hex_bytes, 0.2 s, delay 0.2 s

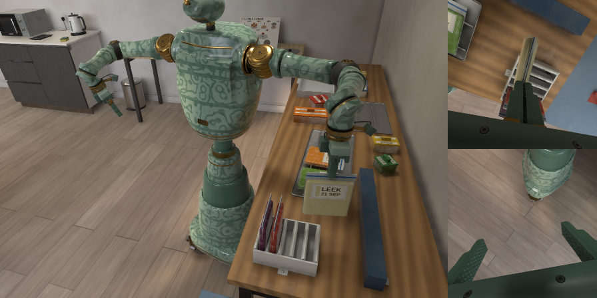R -543 608 1296, 29 94 18, 52 0 -85, 110. L 279 555 689, 0 100 -1, -13 -1 -99, 2. Base. Camera 1702, -3 55 83, 100 6 0

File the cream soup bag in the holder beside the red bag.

8008008008008008000007667798038007FAAA9FFF800800800
